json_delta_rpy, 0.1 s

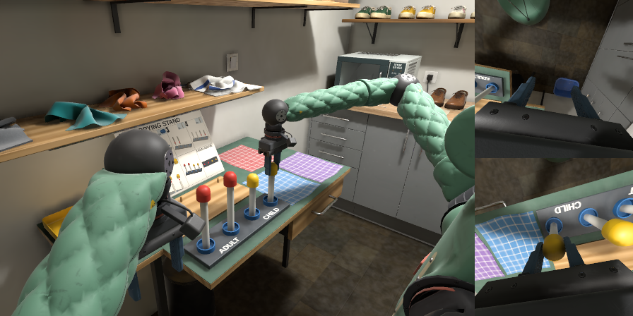R 673 -193 158, 1 0 -100, 0 100 0, 38. L 461 418 263, 0 0 -100, 0 100 0, 71. Base. Camera 114 603 645, 61 -67 -42, -74 -67 0

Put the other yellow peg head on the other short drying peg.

{"right": {"position": {"x": 0.0, "y": -0.2, "z": 1.0}, "grip": 0.53}, "left": {"position": {"x": 0.4, "y": -0.1, "z": -0.2}}}
